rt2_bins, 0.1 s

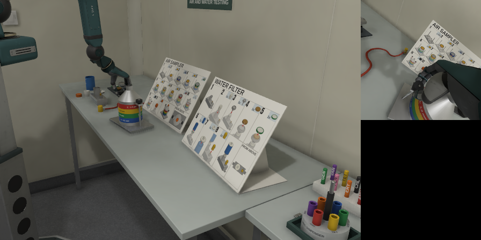R 480 -226 993, 8 9 -99, 77 -64 0, 21, tips 13 29 124, 24 65 125, 7 65 124. Base. Camera -800 -1024 1412, 87 33 -36, 36 -93 0

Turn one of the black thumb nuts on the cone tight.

0 128 128 128 137 119 113 238 128 128 128 128 128 128 128 128 128 128 128 128
